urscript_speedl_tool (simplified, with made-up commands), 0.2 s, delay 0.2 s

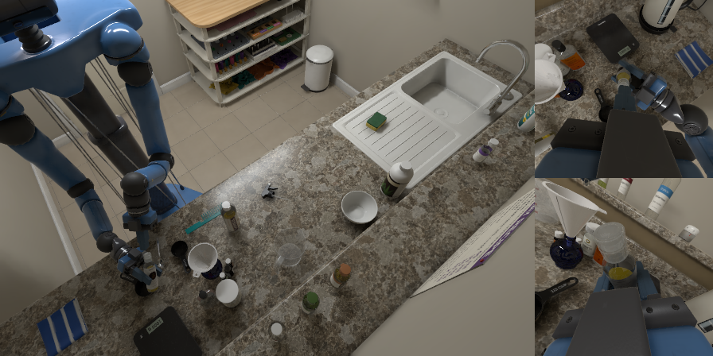R -451 1068 247, 84 10 -54, -38 -61 -70, 41. L -459 964 326, -3 77 -64, -100 4 9, 0. Base. Camera 1215, -4 86 52, 100 4 0

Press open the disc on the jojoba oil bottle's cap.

right: speedl(in_tool([0.000, 0.000, 0.000, 0.00, 0.00, 0.00]), a=5)
right: rq_move(161)
left: speedl(in_tool([-0.017, 0.020, 0.014, -0.02, -0.01, 0.69]), a=5)
left: rq_move(253)
set_base([0.000, 0.000, 0.00])
